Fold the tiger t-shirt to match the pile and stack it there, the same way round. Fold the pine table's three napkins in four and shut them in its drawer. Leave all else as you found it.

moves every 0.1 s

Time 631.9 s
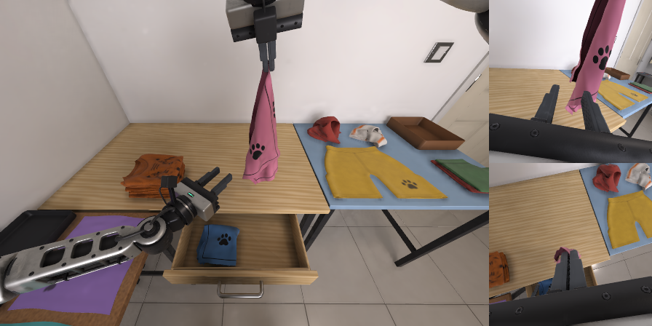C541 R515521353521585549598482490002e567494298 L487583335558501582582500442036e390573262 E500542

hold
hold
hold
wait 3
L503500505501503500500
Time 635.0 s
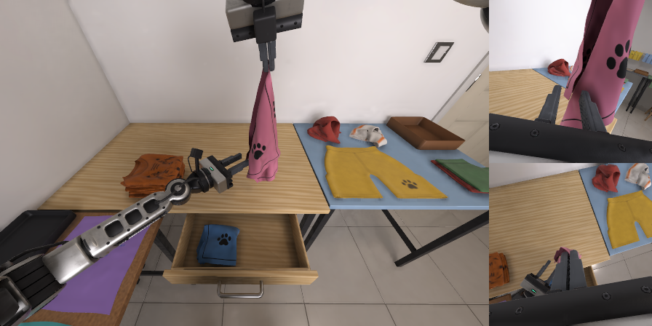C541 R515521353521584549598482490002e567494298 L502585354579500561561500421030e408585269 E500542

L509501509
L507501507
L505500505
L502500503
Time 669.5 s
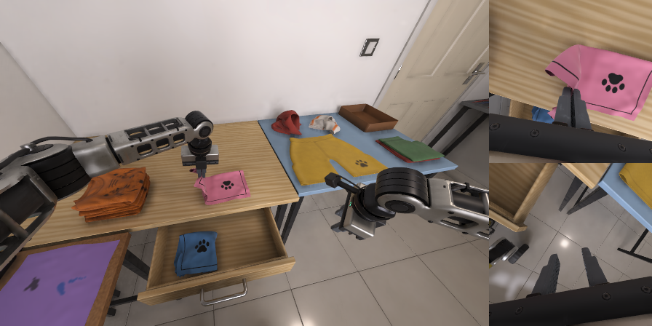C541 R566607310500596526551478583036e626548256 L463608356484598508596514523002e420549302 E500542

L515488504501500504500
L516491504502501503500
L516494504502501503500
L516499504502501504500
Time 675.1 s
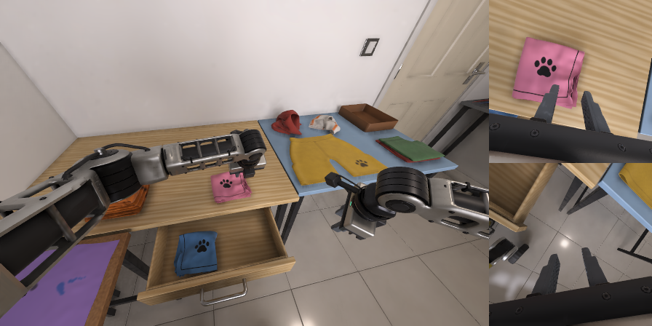C541 R566606310500596526551478583036e626548256 L500608358490590542597500523036e440554305 E500542

L478503502494500498503
L474504503492499498500
L476505503492499498500
L477506502492500498500
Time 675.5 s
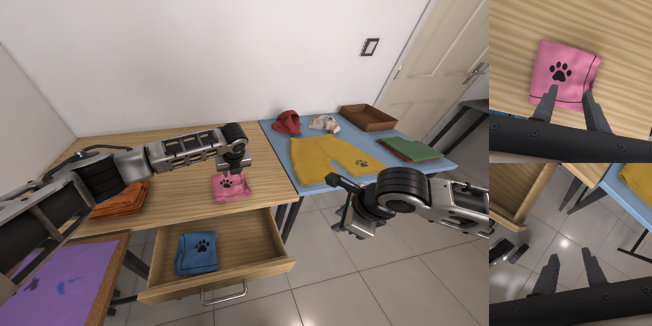C541 R566606310500596526551478583036e626548256 L489610359493595532597499524039e433555304 E500542

L479508502493500498500
L480508502493499499500e491498498
L481509501492499499503
L484509501493499498500
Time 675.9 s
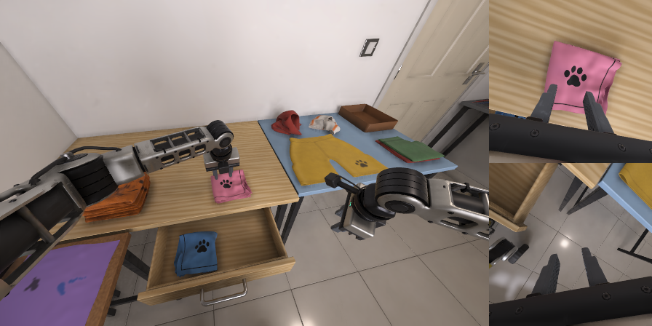C541 R566607310500596526551478583036e626548256 L481614360495598521597500525042e428555303 E500542

L485511501493500498500
L486511501493500498500
L487511501493499498500
L488515500493499498500
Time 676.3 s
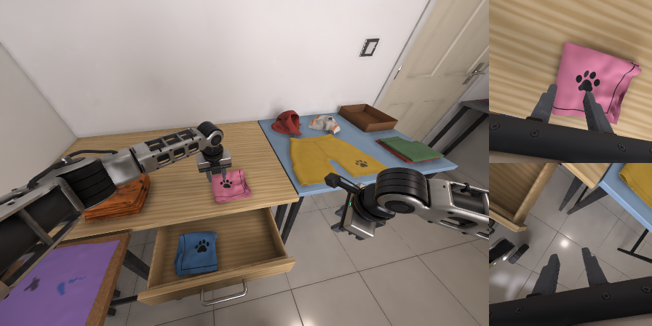C541 R566607310500596526551478583036e626548256 L474619361498599510596499526042e427556302 E500542

L489519500493500498500
L492520500493500499500
L494518500494500499500
L497515499
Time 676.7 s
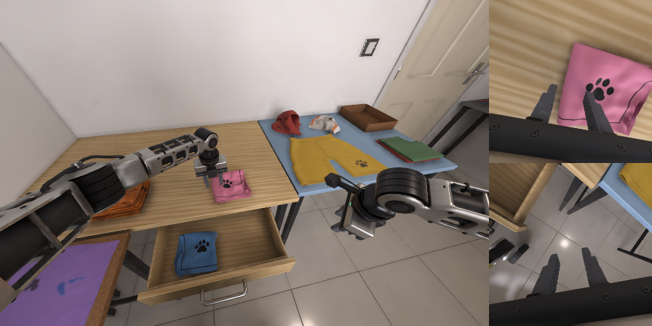C541 R566607310500596526551478583036e626548256 L471627360500600500596500526042e430559302 E500542

L499510500499500500500
L500507500500500500500
L500506500
L500505500
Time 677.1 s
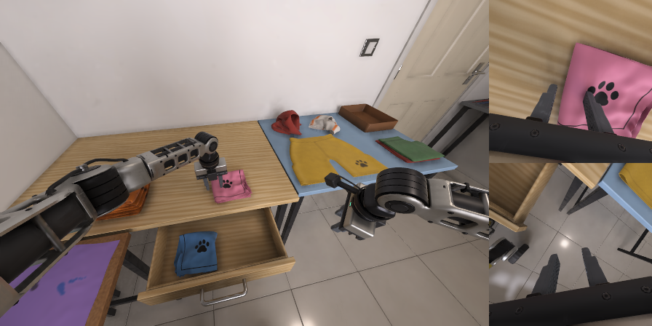C541 R566607310500596526551478583036e626548256 L471630360500600500596500526042e432561301 E500542

L500505500
L500504500
L500503500
hold
hold
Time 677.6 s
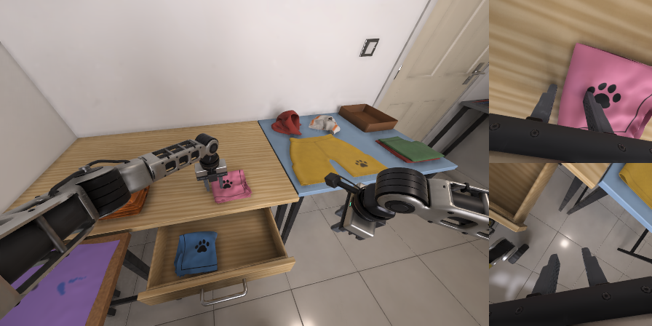C541 R566607310500596526551478583036e626548256 L471631360500600500597500526042e432561301 E500542

L500501500500500500497
hold
L500501500500500500496
hold
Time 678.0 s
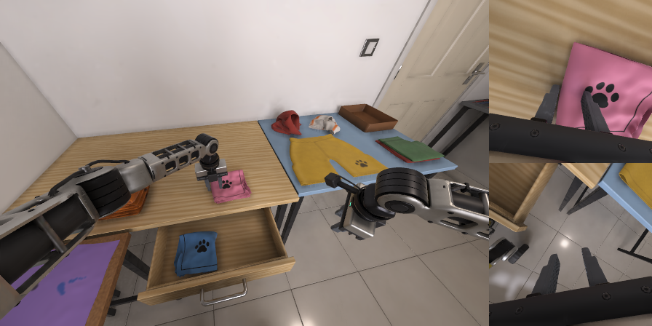C541 R566607310500596526551478583036e626548256 L471631360500600500597499526035e432562301 E500542

L501501500500500500495
hold
L502501501500500500495
L503501501
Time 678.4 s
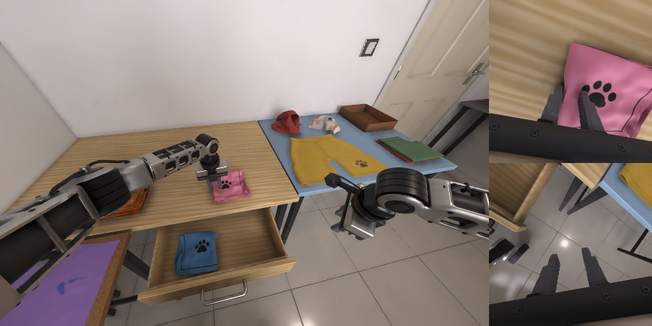C541 R566607310500596526551478583036e626548256 L472632361501600501597499526026e433562301 E500542

L503501501500500501495
L503501501
L503501501499500500496
L503501501
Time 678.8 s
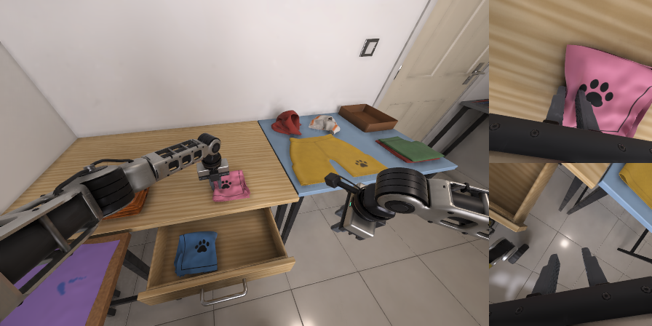C541 R566607310500596526551478583036e626548256 L473631361500600500597500526017e435561302 E500542

L503501501500500500495
L504501500
L503501500500500500494
L504501501500500500494
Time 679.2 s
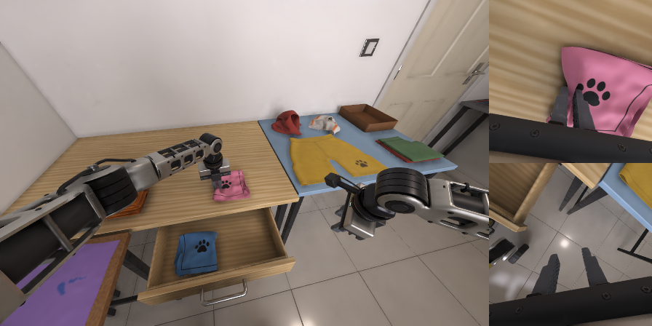C541 R566607310500596526551478583036e626548256 L474631361500600500597500526009e436561302 E500542

L504501501500500500495
L503501501500500500495
hold
hold
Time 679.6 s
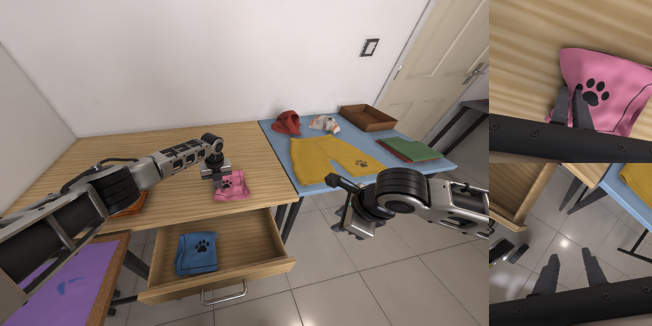C541 R566607310500596526551478583036e626548256 L475631362500600500596500526008e437561302 E500542

L501501500
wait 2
L501496500500500498500
L502492500501501497500
L502488500501501497500
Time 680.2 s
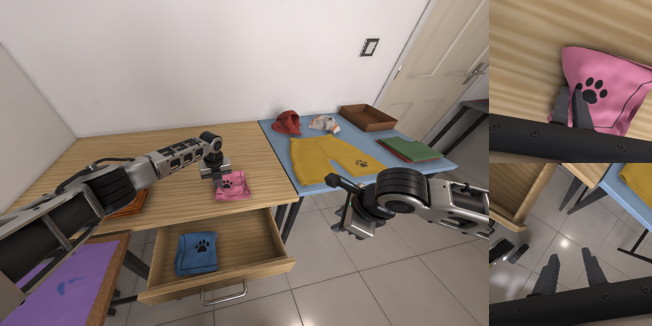C541 R566607310500596526551478583036e626548256 L476629361503600501597497525007e435561302 E500542

L502487500501500497500
L503486501501500497500
L503485500500500497500e492492502
L505483500500501496500
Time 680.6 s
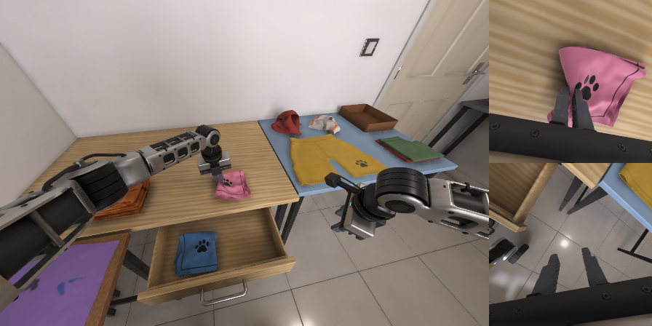C541 R566606310500596526551478583036e626548256 L477623362507600502596493525007e432558302 E500542

L507482501501501496500
L510480501501501496500
L512478501501501495500
L513478501501501495500
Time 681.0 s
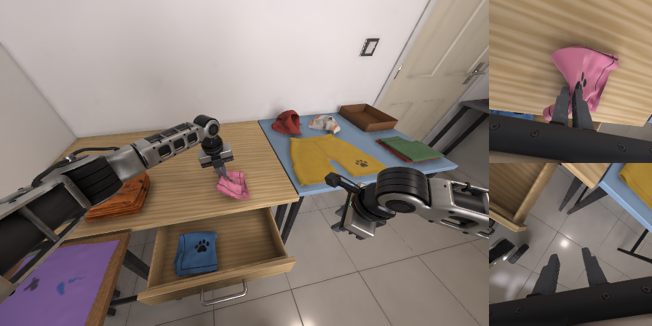C541 R566606310500596526551478583036e626548256 L481613362514599503596485523007e430556303 E500542

L513478501501500496500
L513477499501501496500
L514475497501501495500
L513475495501501495500
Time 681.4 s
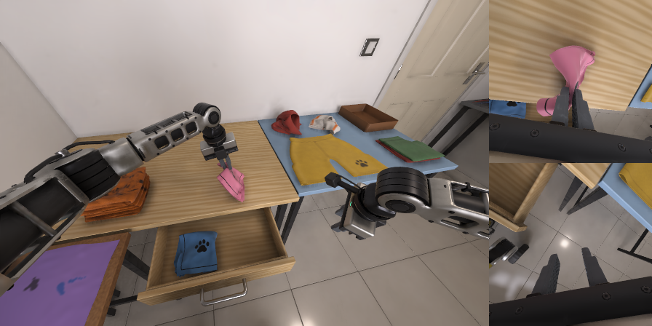C541 R566606310500596526551478583036e626548256 L487603361521598505595479522007e429553304 E500542

L513476494501502495500
L513480493501502496500
L512486491501501496500
L512493489500501496500
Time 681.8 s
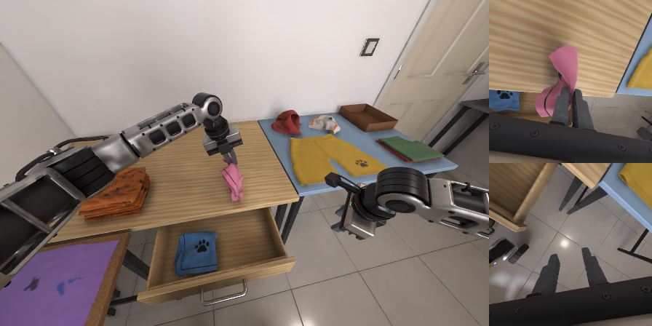C541 R566606310500596526551478583036e626548256 L493595358527596506594472520007e428552304 E500542

L512499487500501496500
L512500485500500497500e494503497
L512500483501500497500
L512501481501500497500
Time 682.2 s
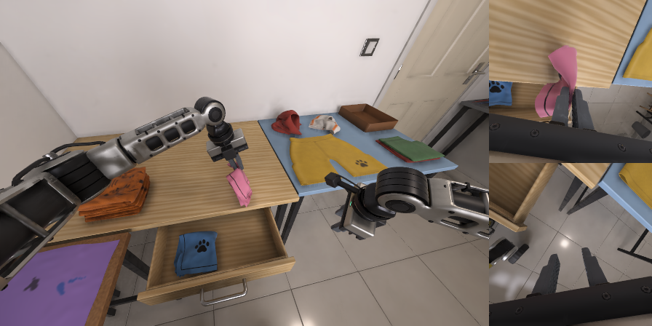C541 R566606310500596526551478583036e626548256 L498595351532595507593468519007e425554303 E500542

L513502479500500497500
L514501476500500497500
L514502474500500497500
L514503472500500497500
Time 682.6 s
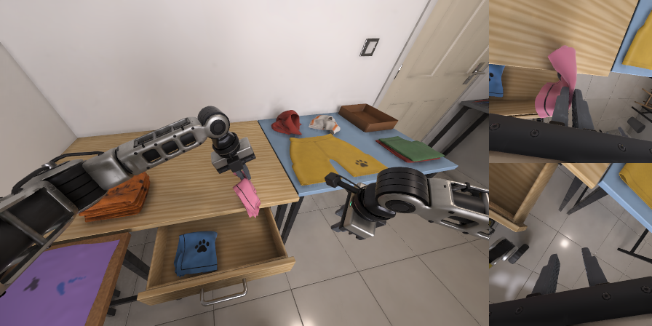C541 R566606310500596526551478583036e626548256 L504596340536593507591463519007e423557301 E500542

L514503470500500497500
L514503468501500497500
L514504466501500497500
L514506465500500497500e498508495
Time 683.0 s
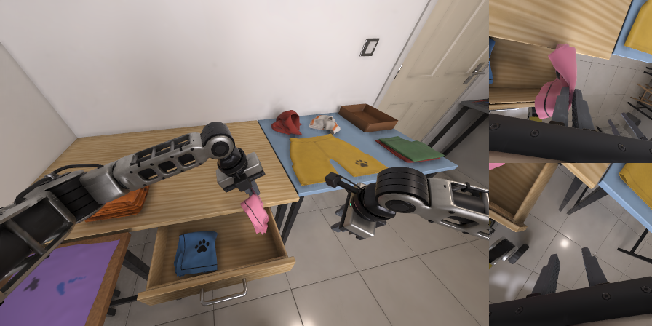C541 R566606310500596526551478583036e626548256 L510598326540591509589459518007e422562298 E500542

L513506466500500497500
L508504478
hold
hold
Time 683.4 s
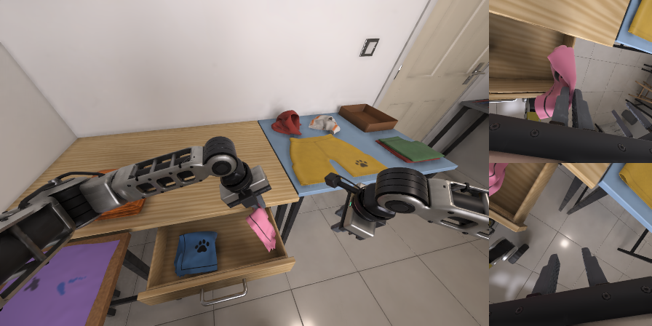C541 R566607310500596526551478583036e626548256 L513599318542590509589457518007e421564297 E500542

hold
L500499500
hold
hold
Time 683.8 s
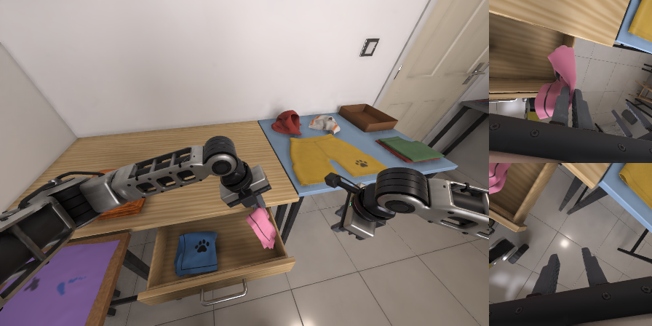C541 R566607310500596526551478583036e626548256 L513599318542590509589457518007e421564297 E500542

hold
hold
hold
hold
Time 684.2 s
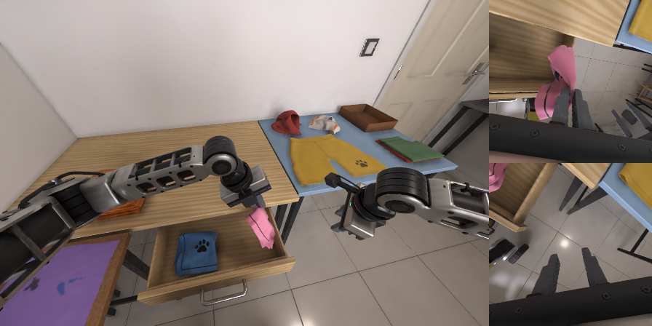C541 R566607310500596526551478583036e626548256 L513599318542590509589457518007e421564297 E500542

hold
hold
hold
hold
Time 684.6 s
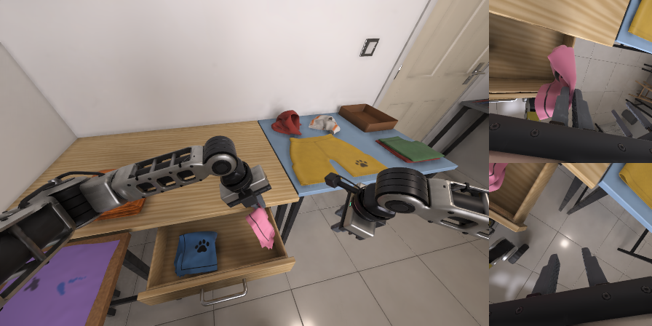C541 R566607310500596526551478583036e626548256 L513599318542590509589457518007e421564297 E500542

hold
hold
hold
hold
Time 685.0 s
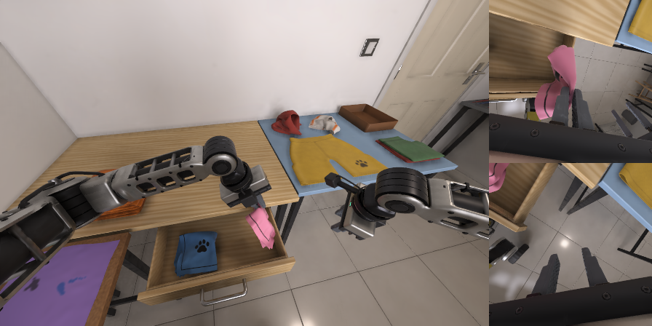C541 R566607310500596526551478583036e626548256 L513599318542590509589457518007e421564297 E500542

hold
L503510503
L505520507
L506524507
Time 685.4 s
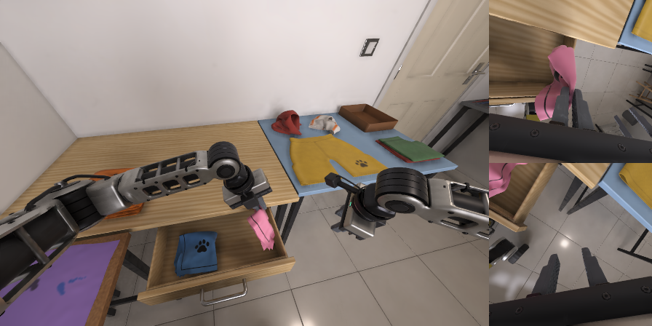C541 R566607310500596526551478583036e626548256 L514605320542591508589457518007e423566296 E500542

L506523505
L506522503
L505522502
L505523502
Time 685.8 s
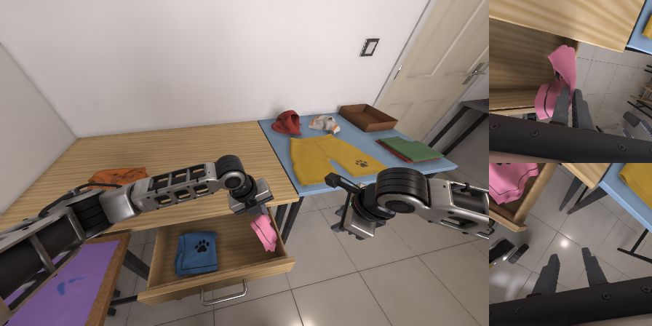C541 R566607310500596526551478583036e626548256 L517615321542590508589457518007e425570295 E500542

L505523502
L504521501
L502520500
L499518500
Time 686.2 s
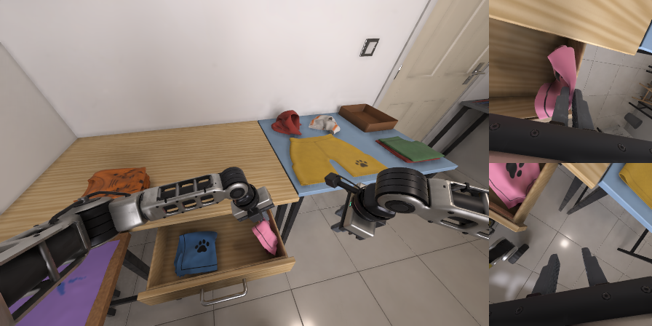C541 R566607310500596526551478583036e626548256 L518624322542590508589457518007e427574293 E500542

L495516499501500498500e494504495
L491515498501500497500
L489514498
L488513497500500497500
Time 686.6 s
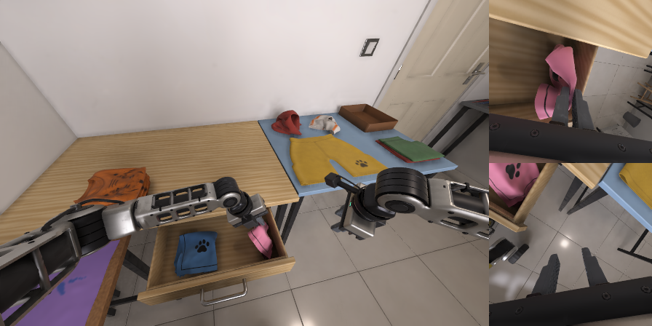C541 R566607310500596526551478583036e626548256 L515631321545589509587454518007e424576290 E500542

L486512497501500497500
L485511497501500497500
L485511497500500497500
L486511497500500497500
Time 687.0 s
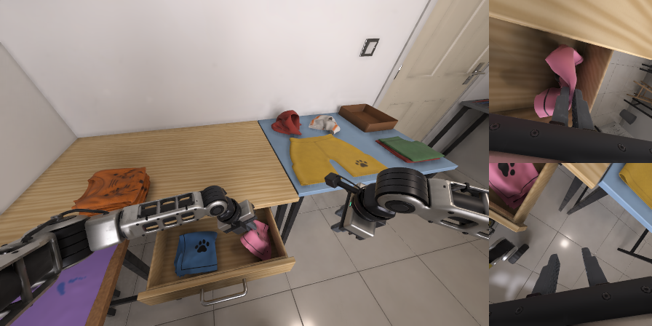C541 R566607310500596526551478583036e626548256 L508636319549587510585450517007e417578285 E500542

L487511497501500497500
L488512497
L488512498500500498500
L487512498500500497500
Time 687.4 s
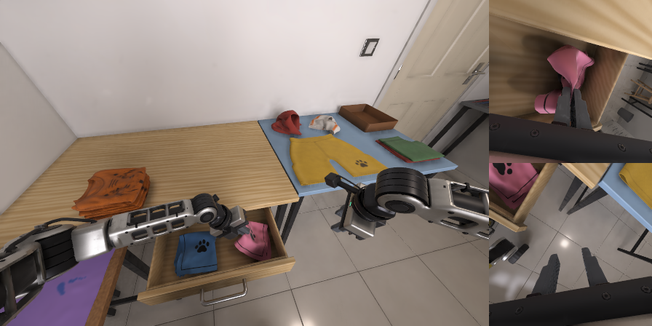C541 R566607310500596526551478583036e626548256 L503641318552585511583447517004e412579280 E500542

L487513498501500497500
L487515497501500497490
L487517497500500497500
L486517498500500497500
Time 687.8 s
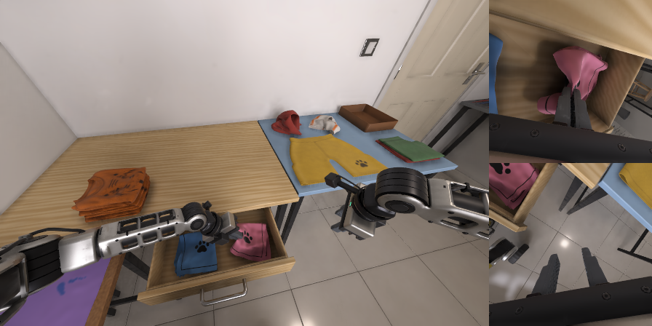C541 R566607310500596526551478583036e626548256 L497648317556582511580443517003e408580276 E500542

L487515497501500497500
L487513497501500497500
L488511497
L489508498501500498500e493497497
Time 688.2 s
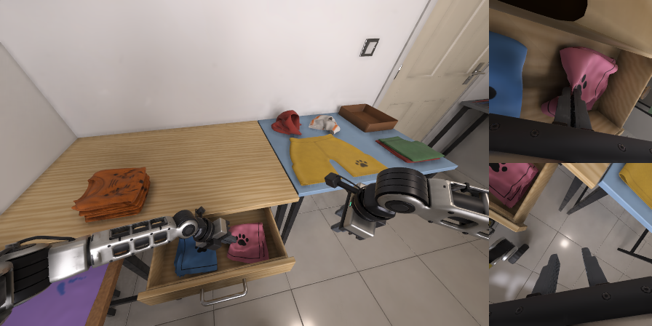C541 R566607310500596526551478583036e626548256 L491653316559580512578440516003e405581272 E500542

L490506498501500498500
L494503500
hold
hold
